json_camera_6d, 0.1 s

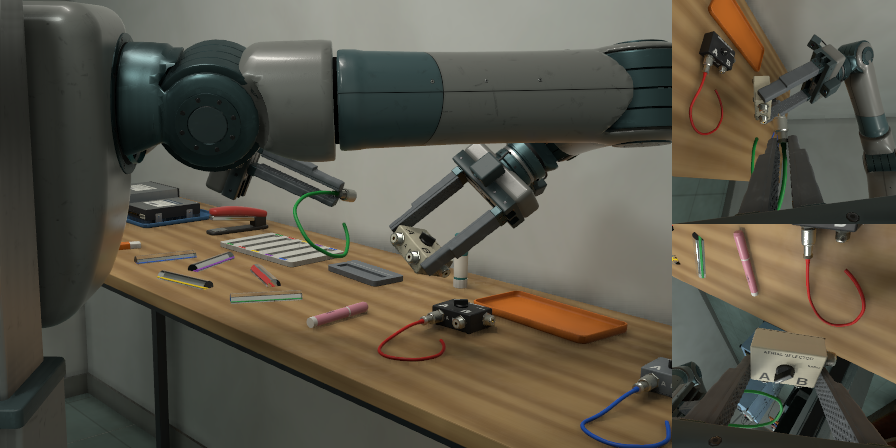R 110 30 1283, -78 62 2, 46 60 -66, 75. L -7 -45 1265, 89 42 -17, 37 -89 -26, 12. Camera 1218, 0 -98 -20
{"right": {"position": [0.110, 0.030, 1.283], "rotation": [0.418, 0.505, 0.755, 0.458, 0.601, -0.656], "gripper": 0.075}, "left": {"position": [-0.007, -0.045, 1.265], "rotation": [0.258, -0.166, 0.952, 0.369, -0.894, -0.256], "gripper": 0.012}}

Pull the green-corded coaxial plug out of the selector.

{"right": {"position": [0.171, 0.056, 1.264], "rotation": [0.627, 0.533, 0.568, 0.358, 0.450, -0.818], "gripper": 0.065}, "left": {"position": [0.024, -0.023, 1.277], "rotation": [0.381, -0.155, 0.912, 0.339, -0.894, -0.293], "gripper": 0.000}}
